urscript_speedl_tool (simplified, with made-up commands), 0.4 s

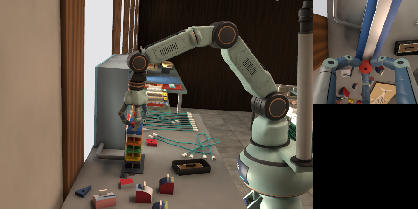R -62 380 1124, 1 100 -1, 97 -1 -25, 27, tips 0 -21 133, 18 10 134, -19 11 133. Base. Camera 577, 2 25 97, 100 -7 0

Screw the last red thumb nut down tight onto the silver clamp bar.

speedl(in_tool([-0.001, 0.000, -0.001, 0.00, 0.00, 0.30]), a=5)
rq_move(239)
set_thumb([0.000, 0.017, -0.008])
set_index([-0.020, -0.012, -0.014])
set_middle([0.024, -0.014, -0.015])
set_base([0.000, 0.000, 0.000])
